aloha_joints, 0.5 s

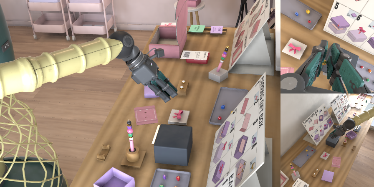R joints 103 49 74 106 64 59 60, 870 -204 196, 60 7 -79, 12 -99 0, 11. Torso joints 606. Camera 1055 -1343 945, -20 82 -54, 98 19 -8
[1.794, 0.854, 1.291, 1.850, 1.121, 1.034, 1.046, 0.10, 0.606]

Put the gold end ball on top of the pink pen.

[1.854, 1.052, 1.266, 2.024, 1.078, 1.154, 1.165, 0.07, 0.606]
